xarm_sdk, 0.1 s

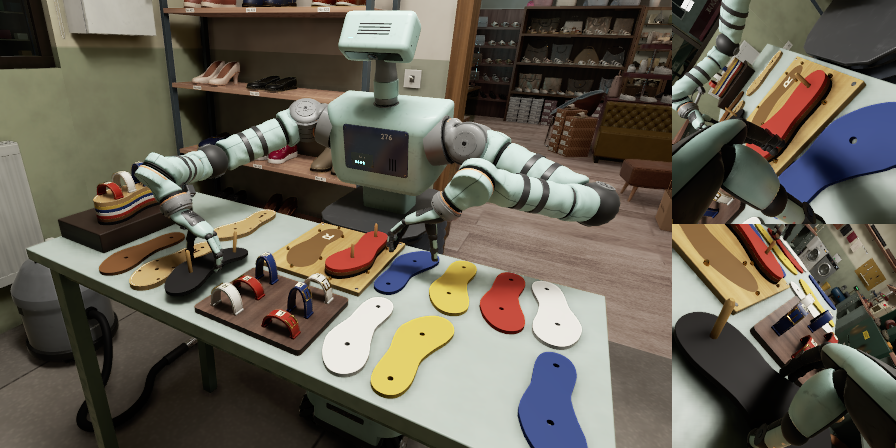R 597 -173 39, 5 1 -100, -1 100 1, 64, tips 13 1 105, 18 76 106, 4 80 105. L 357 207 66, 7 -2 -100, -6 100 -3, 80, tips 13 7 104, 17 -86 105, 3 -86 105. Base. Camera 1151 446 473, -81 -44 -40, -49 87 3
right.set_servo_cartesian([597.1, -173.3, 39.2, 179.4, 2.8, -179.5])
right.set_gripper_position(675)
right.move_thumb(12.9, 1.4, 104.5)
right.move_index(17.8, 76.2, 105.6)
right.move_middle(3.6, 79.9, 105.1)
left.set_servo_cartesian([357.3, 207.3, 65.8, -178.5, 4.0, -176.7])
left.set_gripper_position(848)
left.move_thumb(12.7, 7.1, 104.2)
left.move_index(17.4, -86.1, 105.3)
left.move_middle(3.0, -85.6, 105.4)
base.move(0.0, 0.0, 0.0)

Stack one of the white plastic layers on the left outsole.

right.set_servo_cartesian([573.2, -160.7, 75.4, 179.4, 2.8, -179.5])
right.set_gripper_position(520)
right.move_thumb(12.9, 13.7, 105.0)
right.move_index(17.6, 69.0, 106.0)
right.move_middle(3.6, 75.3, 105.1)
left.set_servo_cartesian([354.2, 263.8, 64.2, -179.0, 3.8, -174.8])
left.set_gripper_position(850)
left.move_thumb(13.1, 7.4, 104.1)
left.move_index(17.3, -86.0, 105.4)
left.move_middle(3.1, -85.9, 105.4)
base.move(-0.1, 0.0, 0.0)
